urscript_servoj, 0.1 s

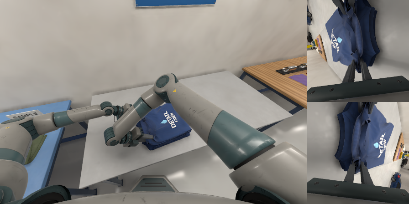R joints 83 -21 -126 96 86 -102 100, 399 22 888, 25 -66 -71, 25 -66 70, 18. L joints 53 49 -83 108 74 -31 -107, 574 96 888, 26 -70 -67, -23 63 -74, 19. Torso joints 815. Base. Head 0 48. Camera 135 3 1538, 67 0 -75, 0 -100 0
servoj([1.4405, -0.3634, -2.2072, 1.6737, 1.5073, -1.7731, 1.7474]) # right
rq_move(218) # right
servoj([0.9337, 0.8566, -1.4500, 1.8804, 1.2851, -0.5360, -1.8752]) # left
rq_move(217) # left
set_torso([0.815])
set_base([0.000, 0.000, 0.0000])
set_head([-0.0005, 0.8377])

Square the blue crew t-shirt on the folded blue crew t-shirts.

servoj([1.4323, -0.3872, -2.1849, 1.6526, 1.5081, -1.7691, 1.7504]) # right
servoj([0.9345, 0.8988, -1.4522, 1.9085, 1.2871, -0.5497, -1.8713]) # left
set_head([-0.0005, 0.8350])
